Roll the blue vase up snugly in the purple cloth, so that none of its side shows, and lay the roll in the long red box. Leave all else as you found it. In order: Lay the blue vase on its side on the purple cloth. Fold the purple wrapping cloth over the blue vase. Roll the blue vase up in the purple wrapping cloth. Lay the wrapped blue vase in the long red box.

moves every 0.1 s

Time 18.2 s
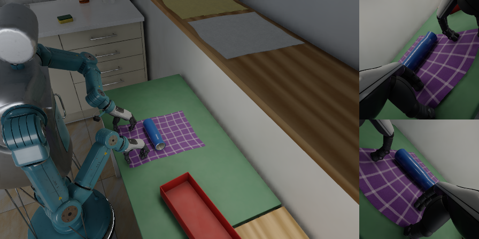C543 R459732446502600501586498552044t515505624i521563626m504564625e406712373 L440732490502600500401502486047t515498624i521436625m504435625e386680554

R505502502t500503500i500494500m500495500 L506502501i500502501m500504501
R504502502i500494500m500495500 L505503501t500498500i501503500m500504500
R504502502i500494500m500495500 L505503502i501503500m500504500
R504502502i500494500m500495500 L505502502i500503500m500504500
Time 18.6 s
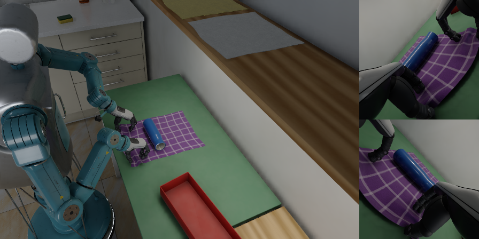C543 R460732447502600501586497551037t515506624i521556626m504559625e407712374 L441732490502600500401502486042t515497624i521441625m504441625e387680554

R504502502i500494499m500495500 L506502502i500503501m500504501
R504502502i500494499m500495500 L506502501i500502501m500504501
R504502502m500495500 L505502501i500503501m500504501
R504501501m500495500 L505502501i500503500m500504500
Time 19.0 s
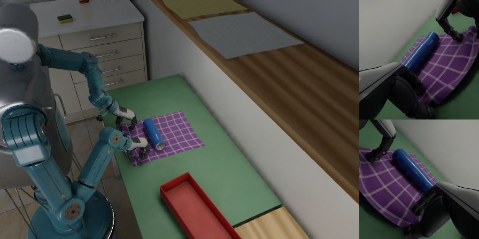C543 R462732448502600501586498552030t515505624i521548625m504551625e408712375 L443732490502600500401502486034t515496624i521448625m504448625e388680554

R504501501m500495500 L505502501i500503500m500504500
R503501501t501514500i500497499m500499499 L504502501i500503500m500504500
R502501501t501527497i499489495m500496497 L503501501
Rt503538493i497482491m501492495 Lt500490500m500501500
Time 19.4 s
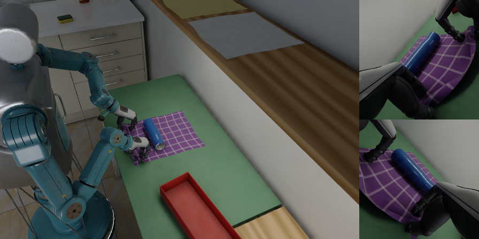C543 R463732448502600501586498552015t515515624i522543623m504547624e409712376 L445732490502600500401502486029t515496624i521452625m504453625e388680554

R501500500t503535491i497484491m501489495 Lt501477499i499509496m500504498
Ri497490494m500492497 L501500501t502464495i498517492m501508496
Rt503525492i498488493 Lt503462492i497519490m501509495
Rt503526491i498487492 Lt502473492i498512493
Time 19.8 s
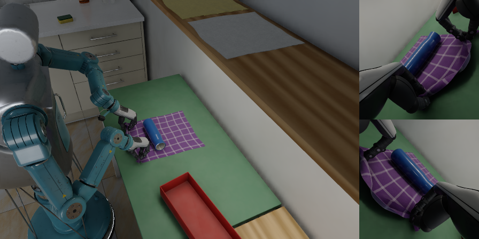C543 R463732448502600501586498551000t515528623i520541622m505539621e409712376 L445732491502600500401502486000t516475623i520462621m505460621e388679554

Lt502475492
Rt503526491
Lt502474491
Lt502474491
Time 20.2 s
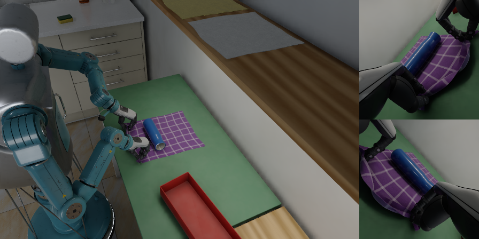C543 R463732448502600501586497551000t516530623i520543623m505540622e409712376 L445732491502600500401502486000t515473623i520460622m505462620e388679554

hold
R501499501i498484491 L501499500
R503496502 L503496501t503475491m500502499
R506492503 L506492502
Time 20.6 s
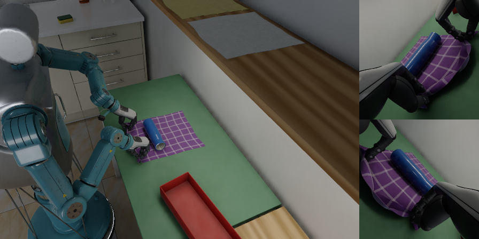C543 R463731448502600501586498551000t516530623i520543623m505541622e410712377 L445731491502600500401502486000t515472623i520460622m505461620e388679554

R509487503t503525490 L509488504
R511484504 L511484505
R513481505 L513481505e508486503
R513483506 L514483505
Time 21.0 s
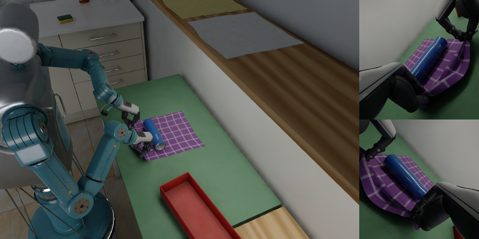C543 R468724450502600501586497552000t515530623i520543623m505540622e416712381 L450724493502600500401502485000t515472623i520460622m505461621e391675555

R511488505 L512488505
R508493503 L508493504
L504496502
hold
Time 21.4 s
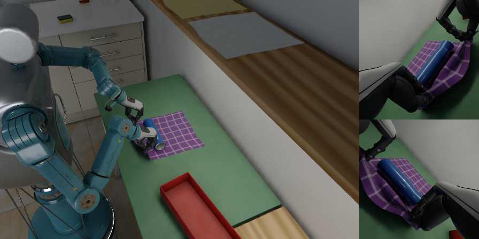C543 R471721452502600501586498551000t515530623i520543623m505540622e420711384 L454721494502600500401502485000t515472623i520460622m505461621e392672555

hold
hold
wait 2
R510490504 L510491504
R522481508 L520482509
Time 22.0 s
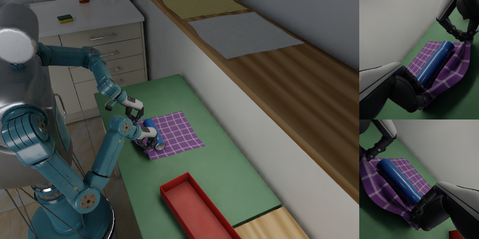C543 R473719452502600501586497551000t515530623i520543623m505540622e421710385 L455719495502600500401502486000t515472623i520460622m505461621e393672555

R530481511499500502500 L529482513499500502500
R534487513497500504500 L533487515499500505500
R535495514496500506500 L535495515499500507500e515485493
R533503514496500507500e530479516 L534503514499500508500
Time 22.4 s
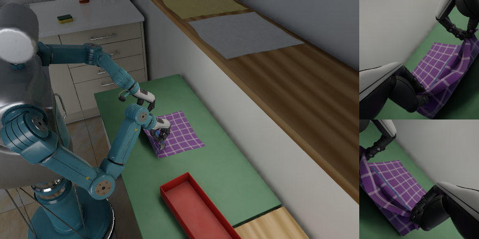C543 R486714457497600497586504551000t515530623i520543623m505540622e434704395 L468714501496600499401496486000t515472623i520459622m505461621e398665554

R529509512496500507500e528479509 L529508512499500507500
R526512510497500506500e521483509 L525511510499500506500
R521514509498500504500e513488510 L521514509499500505500
R518515508498500503500e511489506 L518515507499500504500
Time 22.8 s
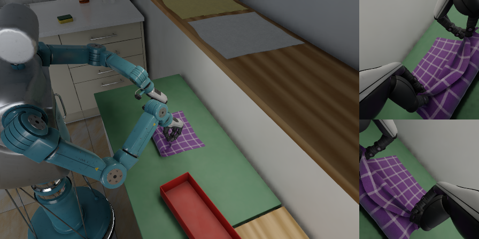C543 R497718462487599492585515551000t515530623i520543623m505540622e444696400 L479718505485599498402485486000t515472623i520459622m505461621e404664548

R514515505e510490501 L514515505500500502500
R511514503500500501500e506494500 L511515505500500501500
R509514503 L509514504
R508513504 L507513503
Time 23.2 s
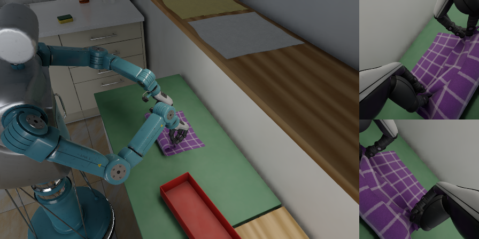C543 R502724464485598491584518551000t515530623i520543623m505540622e446693401 L484725507483598497403482486000t515472623i520459622m505461621e406666543

R504508502 L504508502
R501503500
L500500500
hold
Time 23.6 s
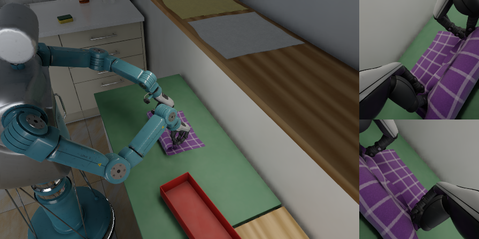C543 R503727465485598491584518551000t515530623i520543623m505540622e446693402 L485727508483598497402483486000t515471623i520459622m505461621e406667542

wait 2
R501500500t503524491i498485491 L501500501t503476492m500502499
R502500501t502518494i499494496m499503500 L502500501t502482495i499504497m499495501
R503500502t500505499i501513503m499516503 L503500501t501494500i501485504m499485503
R503500501t500496501i501522502m499528505 L503500501t500503501i501478503m499474504
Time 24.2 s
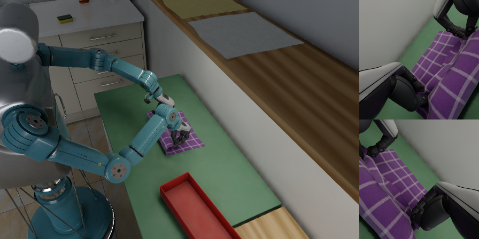C543 R504727465485598491584517551000t515533623i519547624m505545622e447693402 L486727508483598497403483486000t515468623i520455623m504455622e407667542

R503500501t500492502i503523502m500523503 L503500501t500507502i501476502
R503500501e505496498 L503500501m500485501
R503500501t500496501i500506500m500504499 L503500501i500492500
R503497501 L503497501t500501500i500498500m500497500
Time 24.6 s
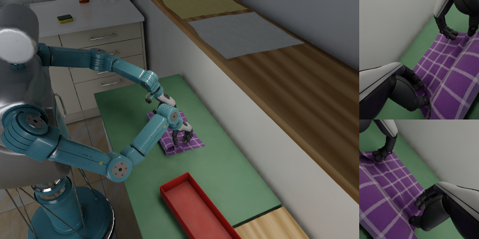C543 R505727465485598491584517551027t515526624i522568626m504568626e448691402 L487727509483598497403483486027t515474625i521432625m504433625e407666541

R502485502501500497500 L503485501501500497500
R501471502503500494500 L502472501502500494500
R495465500506498491500 L496466498502500490500
R487468498507497489500 L489468493502500486500
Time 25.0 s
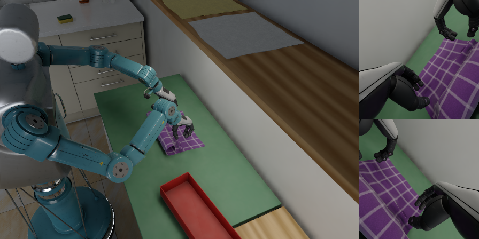C543 R506716466493600496585508552029t515525625i521568625m504568625e449691400 L488717509492600499401491486028t515475624i521431625m504432625e406664545

R476478496508495487500 L479477487502501484500
R467488495510494486500 L472487482502501483500e480507520
R463498494511495485500 L468497480503500482500e480514515
R462504494511496485500 L468504478503500481500e481521508
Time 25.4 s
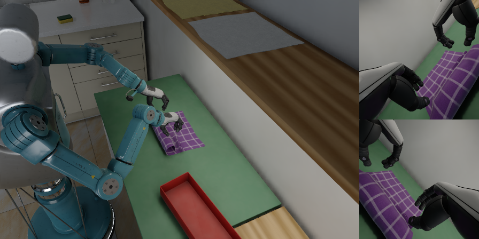C543 R494710464514598510580483558029t515525625i521568625m504568625e439700387 L478710502518598503403518487028t515475624i521431625m504432625e398666553

R462510494511497485500 L469511478502501481500e481527502
R464514495511499485500 L471515479502501482500e482529497
R470515496509499488500 L476515482502500486500e486526495
R478512497507499491500 L483512487501500490500e490520494
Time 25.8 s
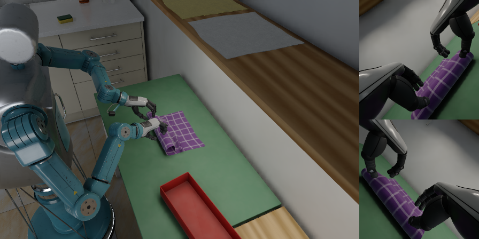C543 R480714463534591526572458555029t515525625i521568625m504568625e421708374 L467714493542591506410543488028t515475624i521431625m504432625e390678553

R489507499503500495500 L491507493501500494500e494511496
R496503500
R499501500500500500500
hold
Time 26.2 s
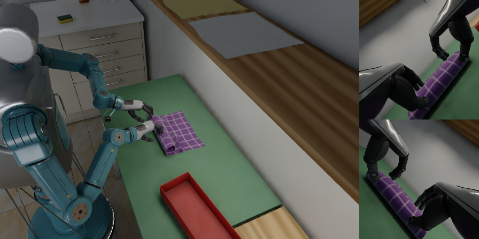C543 R477716463538588528570453554029t515525625i521568625m504568625e415710372 L465716492547588507413548489028t515475624i521431625m504432625e389681552

hold
Lt515494500i501489501m500495502
Lt539476492i502465498m500478504
Lt550457477i504445486m500445498
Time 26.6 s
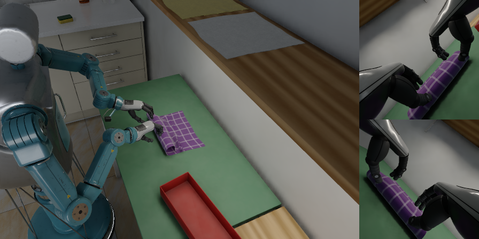C543 R477716462537588528570453554029t515525625i521568625m504568625e415710372 L465716492547588507413547489032t532468624i522418626m504424627e389680552

Lt536443462i505441473m500431483
Lt503441455i503465479m501441473
Lt490462470i502484487
Lt490484487i501492492
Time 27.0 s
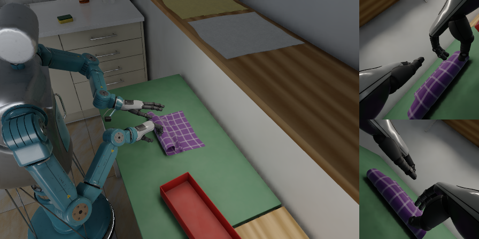C543 R477716462537588528570453554029t515525625i521568625m504568625e415710372 L465716492547588507413547489030t564402577i526362603m504350606e389680552

Lt492495498m500496496
Ri500501500 Lt495498500
Rt515506500i501511501m500505502
Rt539524492i502536498m500524504 Lt498499500
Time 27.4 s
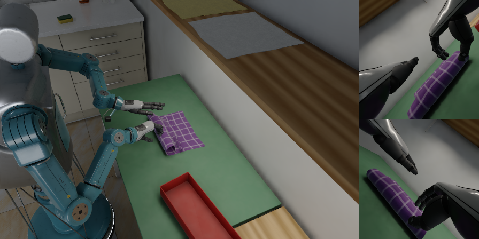C543 R477716462537588528570453554029t518526625i521571626m504569626e415710372 L465716492547588507413547489031t556397575i527357597m504346602e389680552

Rt550543477i504558485m500557496 Lt499499499
Rt536557462i505557475m500569482
Rt503559455m500553478
Rt492538470
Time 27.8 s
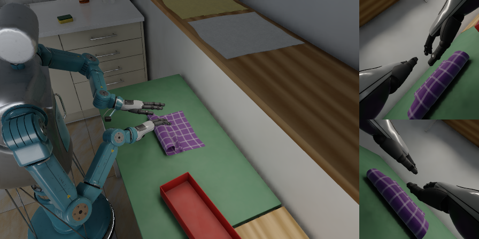C543 R477716462537588528570453554039t571584589i526635605m504640614e415710372 L465716492547588507413547489030t555396574i527357597m504346602e389680552

Rt486520485i501507492m500510491
Rt492506497i500505494m500507493
R500502500i500504496 L500502500
R501512500 L500512499
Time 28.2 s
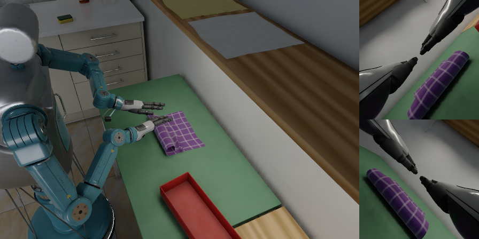C543 R477716462538588528570453554029t557603575i527643597m504652603e415710372 L465716492547588507413547489030t555396574i527357597m504346602e389681552

R501524500 L500524499
R500533499 L499532499
R500535499t501500500 L499535498499500500500e495512493
R500530499 L499531498
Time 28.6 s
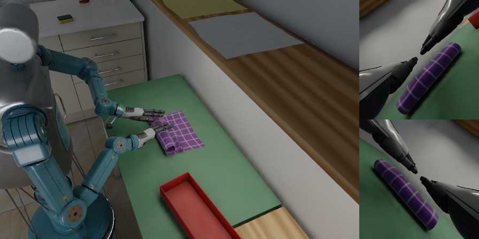C543 R477729462537588528570453554030t556604575i527644597m504653602e410711371 L465729491547588506413547488030t555396574i527357597m504346602e386686550

R500524499t499500500 L500524499
R500519500t497501500 L500518500
R502514501 L502514501
R513507505t499501500 L513508505
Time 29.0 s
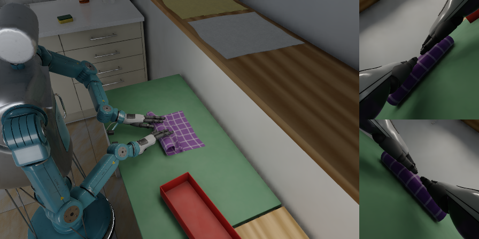C543 R478737462537588528570453554029t555604575i527644597m504653602e407712372 L465737491547588506413547488030t555396574i527356597m504346602e385689547

R525501510 L525502511e511493498
R533499514 L534500514e515489498
R537498515t498501500 L538498516i500502502e516489496
R538498515t496501500 L539498516i500501501e516490494
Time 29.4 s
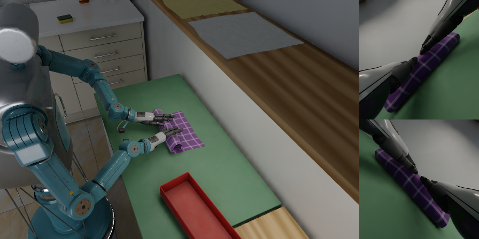C543 R490737468537588528570453554030t556604574i527644597m504653602e418710378 L478737496547588506413547488029t555396574i527357597m504346602e390685546

R539499516 L539499516e516491492
R539501516t500499501 L538501516e516492490
R539502515t503498501 L539502517t500501502i500500499e517492487
R538502515 L539502517t501502503e518493484
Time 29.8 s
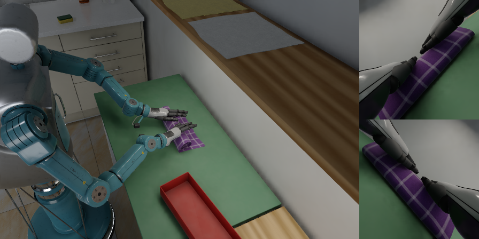C543 R507736475538588529570453554029t554605573i527644597m504653602e430706388 L495736503547588506413547488028t555395573i527357597m504346602e397681542

R538503515t503498502 L539503516t500501503e519493480
R539503516 L539504516t500502503e520493475
R538503515 L537505516t500501502
R532503513 L531506515t501501501
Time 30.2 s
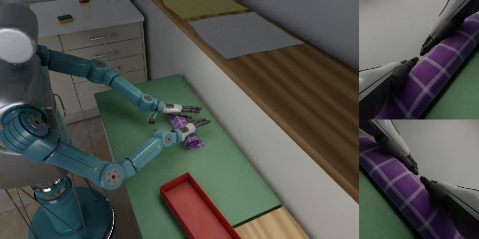C543 R523737481537588529570453554031t557603575i527644597m504653602e442697400 L512736510547588505412547488031t556397576i527357597m504346602e406678532

R524500509 L524503512
R512490504 L511493506t501500500
R499479500t499500500 L498482500
R479482492t499501499 L479483492501500499500t500500499e488495533
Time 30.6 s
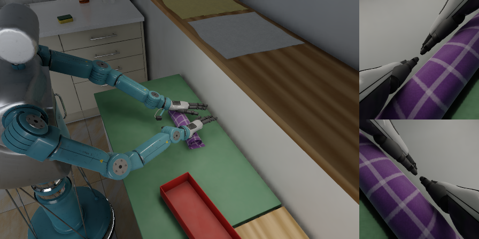C543 R530734484537588528570453554031t557603575i527644597m504653602e446693403 L518734513546589506412546488031t557397576i527357596m504346602e409675529

R462492484e480522465 L461492484t501500499e481502537
R454500481 L453500480t499499499e477508532
R453502481 L453502481e478510524
R461502484 L461502484e482508517
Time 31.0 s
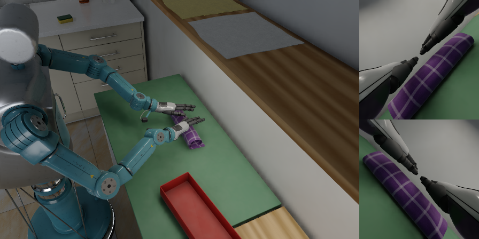C543 R511731476538588528570453554030t556604574i527644597m504653602e436702389 L499731506547588506413547488030t556397575i527357596m504346602e400677543

R471502488 L471502488e488506510
R484502494 L484502493
hold
hold
